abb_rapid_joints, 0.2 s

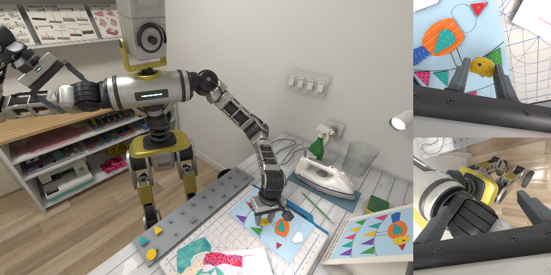R joints 137 96 -72 134 -16 105 -139, 127 -242 1264, -8 55 -83, 48 -71 -52, 110. L joints 32 41 -36 83 49 -91 18, 460 317 823, 0 0 -100, -6 -100 0, 39. Torso joints 476. Base. Camera 832 -7 1489, -81 24 -54, 29 96 -2
T_ROB_R: MoveAbsJ [137.0,95.8,-72.3,134.3,-16.0,105.4,-138.9], vmax, fine, tool0;
T_ROB_R: g_MoveTo 110.0;
T_ROB_L: MoveAbsJ [31.6,40.6,-35.9,82.8,49.3,-91.3,17.5], vmax, fine, tool0;
T_ROB_L: g_MoveTo 38.5;
Set_torso [476.3];
Set_base [0.0,0.0,0.0];

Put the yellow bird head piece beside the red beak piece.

T_ROB_L: MoveAbsJ [37.8,40.0,-39.7,73.7,51.6,-88.3,-7.0], vmax, fine, tool0;
T_ROB_L: g_MoveTo 33.7;
